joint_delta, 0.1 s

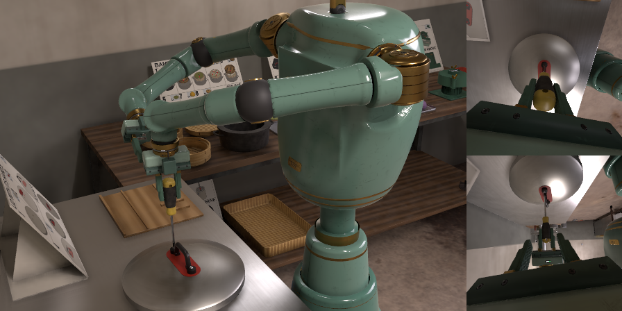R joints 54 67 -72 87 -56 68 56, 440 -266 268, 9 87 -48, -99 2 -16, 50. L joints 89 -14 -112 57 -104 83 -55, 452 -107 228, 0 -1 -100, -98 18 0, 33. Torso joints 472. Base. Camera 874 1126 913, -40 -82 -41, -89 46 -3

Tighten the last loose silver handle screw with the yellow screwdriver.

R500499500499500501500500 L507499486505517483228467 B500500500
